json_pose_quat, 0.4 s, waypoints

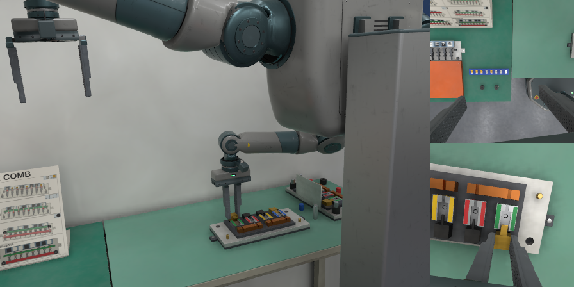R 488 18 59, -1 0 -100, 15 99 0, 25. L 400 529 535, 0 0 -100, 0 -100 0, 128. Base. Camera -500 593 608, 86 -45 -25, -48 -88 -5
{"right": {"position": [0.488, 0.018, 0.059], "rotation": [0.005, -0.074, -0.997, -0.001], "gripper": 0.025}, "left": {"position": [0.400, 0.529, 0.535], "rotation": [0.001, 1.000, 0.000, -0.001], "gripper": 0.128}, "base": [0.000, 0.000, 0.000]}

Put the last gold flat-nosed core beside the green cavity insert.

{"right": {"position": [0.489, 0.018, 0.054], "rotation": [0.005, -0.069, -0.998, 0.000], "gripper": 0.000}, "left": {"position": [0.400, 0.529, 0.534]}}
